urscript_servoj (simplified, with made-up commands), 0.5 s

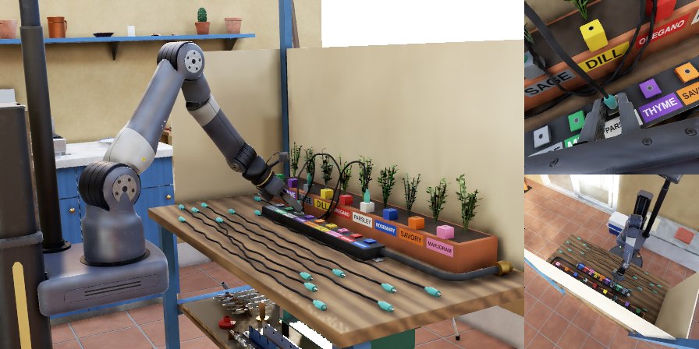R joints -20 45 94 -91 21 112, 626 122 56, 70 -12 -70, -16 -99 1, 20. Torso joints 492. Base. Camera -290 -1505 505, 44 88 -19, 89 -45 -4
servoj([-0.3468, 0.7836, 1.6386, -1.5806, 0.3593, 1.9490])
rq_move(208)
set_torso([0.492])
set_base([0.000, 0.000, 0.0000])

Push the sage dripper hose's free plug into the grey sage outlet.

servoj([-0.3621, 0.7326, 1.6714, -1.5104, 0.3701, 1.8979])
rq_move(194)
